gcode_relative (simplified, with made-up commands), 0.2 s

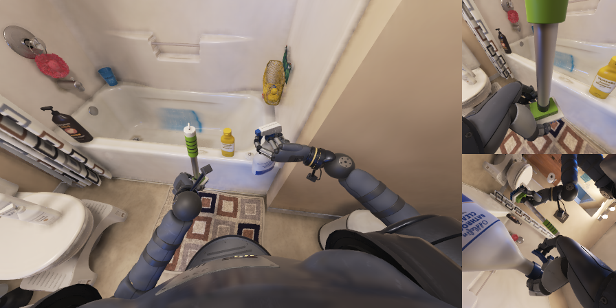R 448 -193 848, 95 31 0, -31 95 0, 57, tips 16 11 124, 24 83 125, 7 83 125, -10 43 56, -22 42 51. L 410 78 672, 32 -32 -89, -71 -70 0, 48, tips 16 -15 124, 21 -78 125, 4 -77 126, -12 -77 122, -28 -89 109. Base. Head -10 54. Camera 123 -13 1237, 58 -10 -81, -17 -99 0

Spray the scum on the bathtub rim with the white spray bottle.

T1 G91 G1 X0.8 Y-0.2 Z-18.3 A0.0 B0.0 C0.0 S42.2
T2 G91 G1 X0.1 Y0.0 Z-18.8 A0.0 B0.0 C0.0 S33.1
